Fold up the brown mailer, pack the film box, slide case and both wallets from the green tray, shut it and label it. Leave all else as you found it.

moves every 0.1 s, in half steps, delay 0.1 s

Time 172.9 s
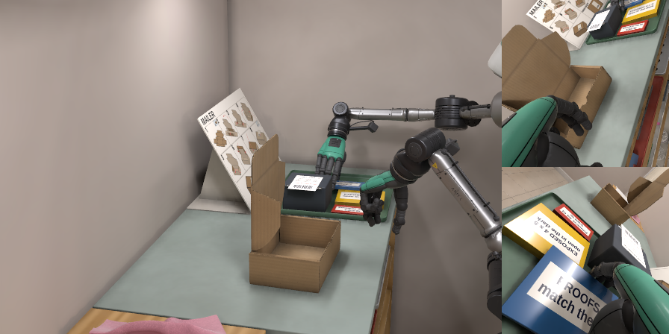C518 R562679763490599492472489405096t514488623i521614620m504614621r487614617l472611598e646627761 L568644597500600500559500419044t515483624i523424625m506424625r490459566l478461559e632651541

R508498497
hold
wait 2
R500500500t500501500
Rt500493498i500497502m500497503r500495503
Ri500491503m500491502r499491503
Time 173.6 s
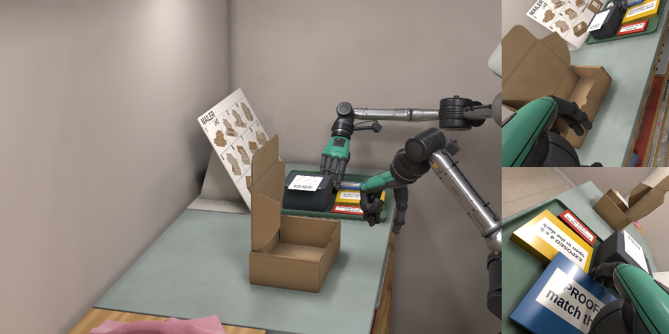C518 R564678763490599490473488404096t514490623i521614620m504614621r487614617l472611598e649627763 L568644597500600500559500419044t515483624i523424625m506424625r490459566l478461559e632651541

Rt500496499i501491503m499491502r498491503
Rt502509503i500497502m499491502r499491502
Rt502509503i500496502m500491501r500491502
Rt503520505i500495502m500491501r500491502
Rt503521505i500493502m500491501r500491502
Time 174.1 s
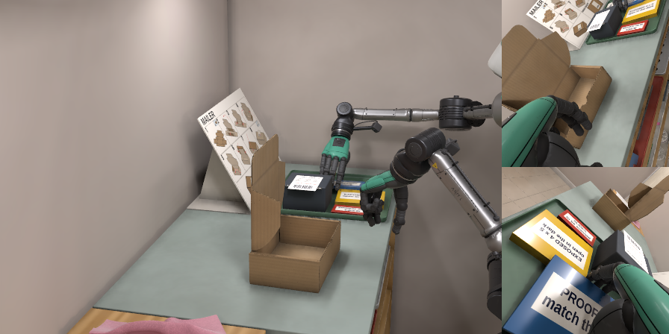C518 R564678763490599490473488404096t515486622i521607624m503604624r486604621l472611598e649627763 L568644597500600500559500419044t515483624i523424625m506424625r490459566l478461559e632651541

Rt502522505r501491501
hold
Ri500496501m501491500
hold
Rt500522504
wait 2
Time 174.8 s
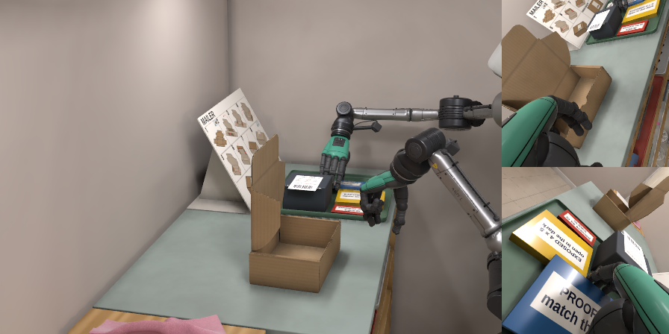C518 R564678762490599490474488404096t517487623i521604624m504603624r486602621l472611598e649627763 L568644597500600500559500419044t515483624i523424625m506424625r490459566l478461559e632651541

R502496500
R502490500
R500482500
R500474500
R500466500
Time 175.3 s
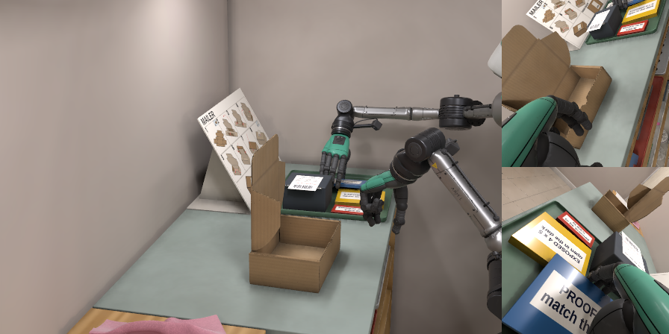C518 R564676763490599490473488404096t519488623i521604624m504603624r486602621l472611598e649627763 L568644597500600500559500419044t515483624i523424625m506424625r490459566l478461559e632651541

R500464500
R500474500
hold
hold
hold
R520482487502500498500
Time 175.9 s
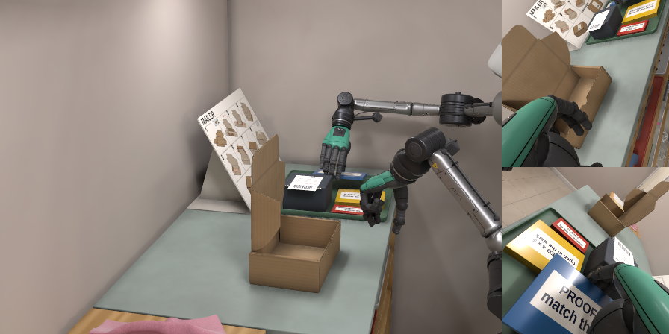C518 R564671763490599490473488404096t519488623i521604624m504603624r486602621l472611598e649625764 L568644597500600500559500419044t515483624i523424625m506424625r490459566l478461559e632651541

R538468473505502497500e554486530
R548462460507506497500
R544466450505512497500
R539470437505518497500
R533474428503524496500
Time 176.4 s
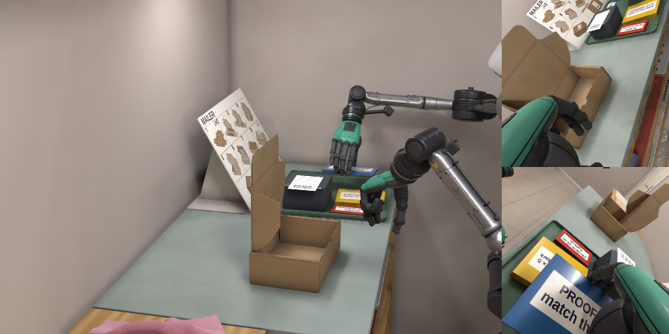C518 R572664755491599495469492405096t520488623i521604624m504603624r486602621l472611598e662622770 L568644597500600500559500419044t515483624i523424625m506424625r490459566l478461559e632651541

R522480420503528496500
R510486417501530496500
R494490414500534498500
R482492413500538498500
R479492410500540498500e480496497
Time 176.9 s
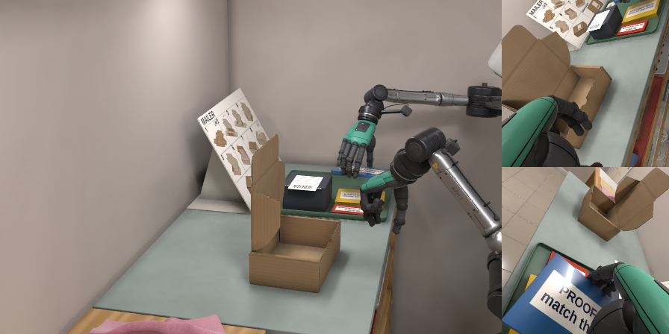C518 R576660736494600499446496416096t520488623i521604624m504603624r486602621l472611598e671620773 L568644597500600500559500419044t515483624i523424625m506424625r490459566l478461559e632651541

R477492410500540498500e470496496
R479492410500540500500
R477494410502540500500
R472494411502540498500
R468494415500540498500
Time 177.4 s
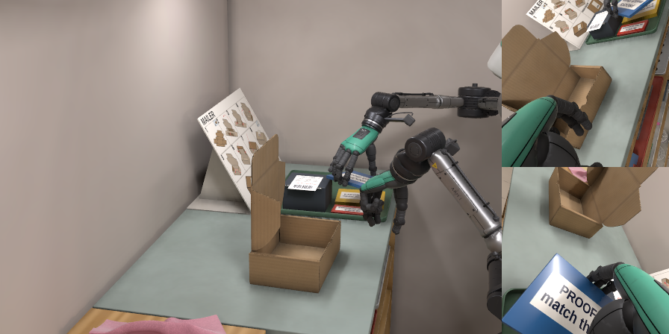C518 R571659713496600502421498439096t520488623i521604624m504603624r486602621l472611598e663621771 L568644597500600500559500419044t515483624i523424625m506424625r490459566l478461559e631651541

R462496416500540500500
R458496415500540500500
R458496415500540500500e412502441
R457496417500540500500
R457496417500540500500
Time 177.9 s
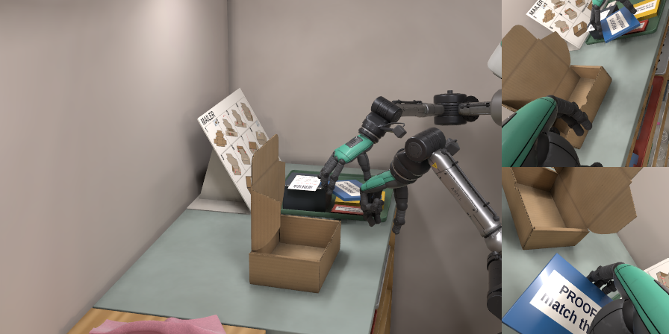C518 R560658689498600504404499473096t520488623i521604624m504603624r486602621l472611598e638623756 L568644597500600500559500419044t515483624i523424625m506424625r490459566l478461559e631651541

R457498417500540500500
R457498419502538500500
R457498419502536500500e433490405
R458498423500530500500e445486407
R460500430500522500500
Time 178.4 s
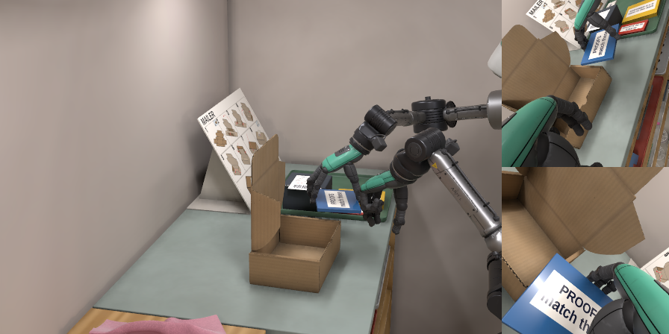C518 R550657671500600504400500504096t520488623i521604624m504603624r486602621l472611598e622623738 L568644597500600500559500419044t515483624i523424625m506424625r490459566l478461559e631651541

R459500434500518500500
R459502432500516500500
R459500432500516500500e472470411
R459502432500514500500e476452412
R460502440500512502500e484454415
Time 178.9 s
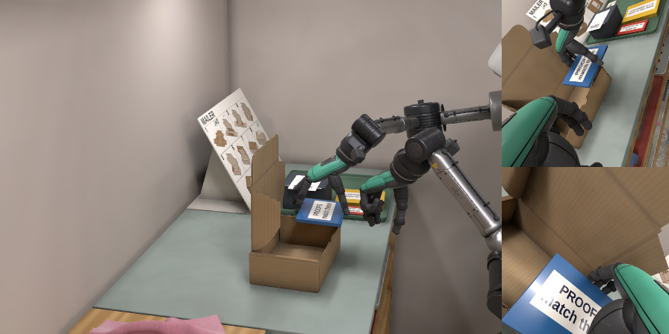C518 R540658653502600504402501521096t520488623i521604624m504603624r486602621l472611598e613619715 L568644597500600500559500419044t515483624i523424625m506424625r490459566l478461559e632651541

R461504446500508502500e494474416
R460506452
R464508458
R477506475
hold
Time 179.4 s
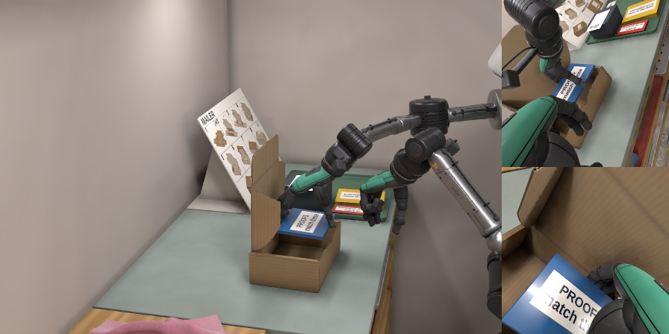C518 R530659639502600504404500527096t520488623i521604624m504603624r486602621l472611598e612612693 L568644597500600500559500419044t515483624i523424625m506424625r490459566l478461559e632651541

hold
hold
hold
R496512501
R494526501
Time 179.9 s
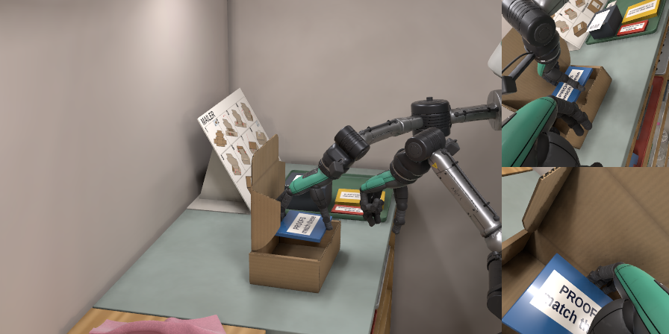C518 R529659638501600504404500527096t520488623i521604624m504603624r486602621l472611598e612612691 L568644597500600500559500419044t515483624i523424625m506424625r490459566l478461559e632651541

R496538501
R498542500
R500546500
R502546500
R502546500
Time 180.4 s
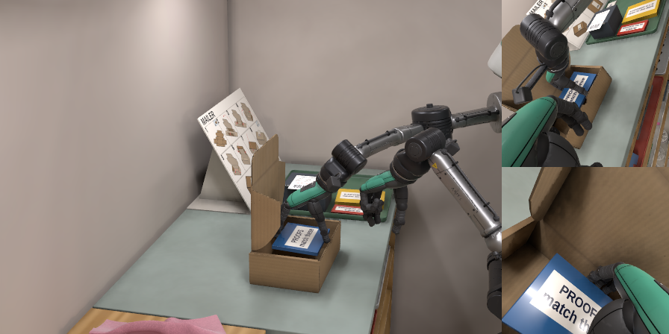C518 R528669638501600504404500527096t520488623i521604624m504603624r486602621l472611598e613617689 L568644597500600500559500419044t515483624i523424625m506424625r490459566l478461559e632651541

R500542500
R500534500
R500522500
R500516500
R500514500
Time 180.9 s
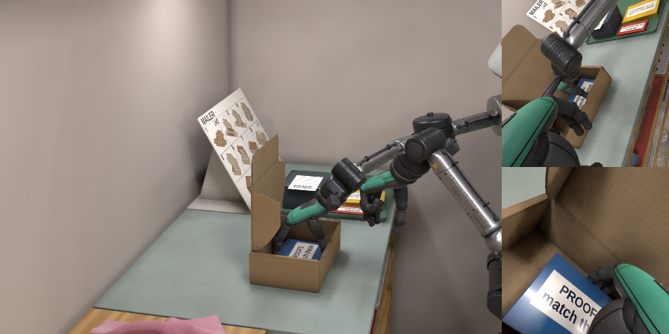C518 R528679638501600504404500527096t520488623i521604624m504603624r486602621l472611598e614622688 L568644597500600500559500419044t515483624i523424625m506424625r490459566l478461559e632651541

hold
hold
R502502500
hold
Rt499493497i500499500m500499500r500499500l499496503
Rt498488495i500499500m500499500r500499500l498495504
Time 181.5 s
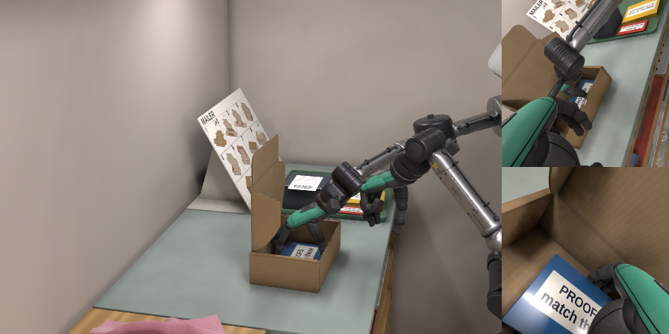C518 R528680638501600504404500527096t520488623i521604624m504603624r486602621l472611598e614622687 L568644597500600500559500419044t515483624i523424625m506424625r490459566l478461559e632651541

Rt498487494i500501500r500501500l498495504
Rt497490495i500501500m500501500r500501500l500495503
Rt497495497l501495503
Rt496498499l501494503
Rt495497498l501494503
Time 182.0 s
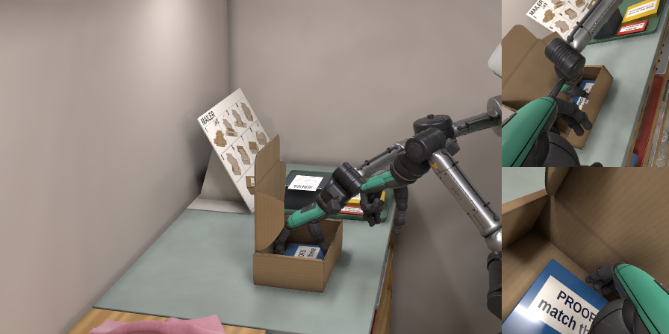C518 R528680638501600504404499527096t516479619i521604624m503601623r486602621l471601604e614622687 L568644597500600500559500419044t515483624i523424625m506424625r490459566l478461559e632651541

Rt496498498l501496502
hold
hold
R498496502
R496490501
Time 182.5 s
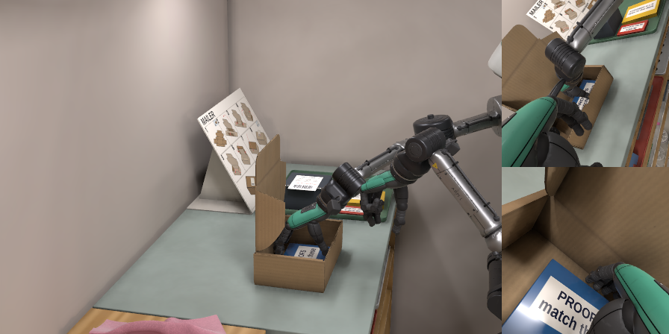C518 R528681638501600504404499527096t513480619i521604624m503602623r486602621l472596607e614622687 L568644597500600500559500419044t515483624i523424625m506424625r490459566l478461559e632651541

R496470501
R500452500t500499500l500499500e493472509
R500442500t501499500
R500442502t501499500
R500444500l501497501
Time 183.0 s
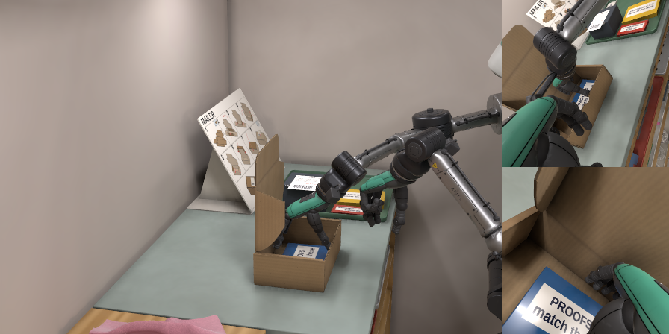C518 R527673638501600504404500527096t512479619i521604624m504602624r486602621l472595607e613618689 L568644597500600500559500419044t515483624i523424625m506424625r490459566l478461559e632651541

R504444503t501500500
R522442515500494500500
R544440535500488500500l501498501e490470596
R554460560498478500500e497470631
R557486579496468497500l500500501e512494645
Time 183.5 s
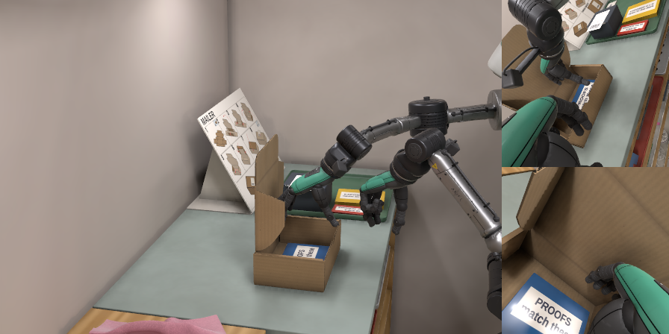C518 R531658641500600504403499523096t513479619i521604624m504603623r486602621l473592608e611612699 L568644597500600500559500419044t515483624i523424625m506424625r490459566l478461559e632651541

R556502589496462497500l499503499e528516645
R556502589496460497500l499504499
R554500587496460497500
R555502585496460497500
R553502584498460498500
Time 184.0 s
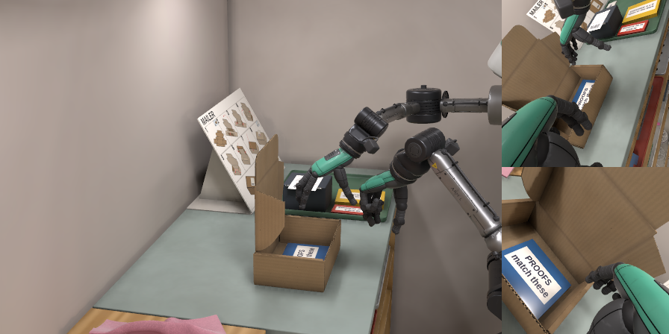C518 R545656662499600501400499492096t514479619i521604624m504603623r486602621l472594607e619613734 L568644597500600500559500419044t515483624i523424625m506424625r490459566l478461559e632651541

R549502584498460498500e566504590
R543504581498460498500l500499500e569502581
R539502578498460498500
R540502576498460498500l501499501
R542504577500460498500l501497501
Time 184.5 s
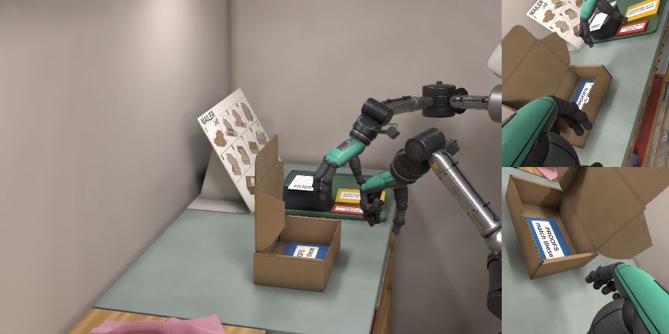C518 R557656682499600500409499458096t514479619i521604624m504603623r486602621l472594607e635615756 L568644597500600500559500419044t515483624i523424625m506424625r490459566l478461559e632651541

R542504577500460498500
R540504576500460498500l500499500
R540504576498460500500l500499500
R539504578498460500500l500499501
R535506578500460500500l501498501e548498521
